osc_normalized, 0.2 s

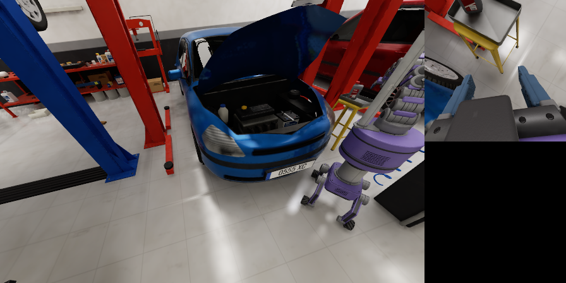R 781 67 941, 57 6 -82, 9 -100 -1, 76. Base. Camera -1337 377 1586, 55 53 -65, 64 -76 -8

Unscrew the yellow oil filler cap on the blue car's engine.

[0.001, 0.004, -0.001, 0.000, 0.000, 0.000, -0.61, -0.351, 0.007, 0.005]
